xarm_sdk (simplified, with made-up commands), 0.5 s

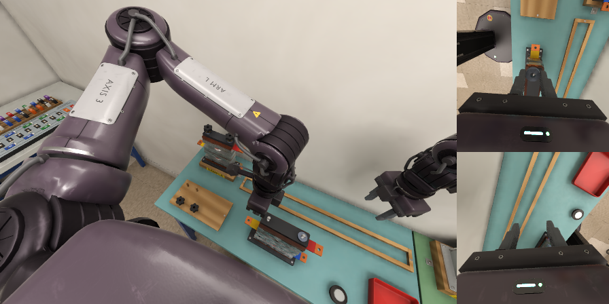R 518 -260 265, 0 0 -100, -87 -50 0, 52. L 340 53 288, 0 0 -100, 100 0 0, 27. Base. Camera 124 36 779, 56 31 -77, 48 -88 0
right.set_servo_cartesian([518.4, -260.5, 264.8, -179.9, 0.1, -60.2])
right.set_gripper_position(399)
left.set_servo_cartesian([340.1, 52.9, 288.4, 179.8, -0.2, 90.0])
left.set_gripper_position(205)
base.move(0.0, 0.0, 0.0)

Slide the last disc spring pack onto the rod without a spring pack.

right.set_servo_cartesian([518.7, -261.1, 264.5, -179.9, 0.2, -60.2])
left.set_servo_cartesian([348.5, -0.3, 267.9, 179.8, 0.1, 90.0])
left.set_gripper_position(5)
base.move(0.1, 0.0, 0.0)
